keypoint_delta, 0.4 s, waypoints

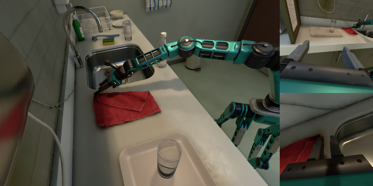R -246 549 634, -83 56 -5, -7 -1 100, 24. L 703 413 111, -99 11 0, 0 5 100, 94. Camera 592, -4 69 72, 100 5 0

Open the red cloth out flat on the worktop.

R522454491525521477512520475 L501500500499500500499499500
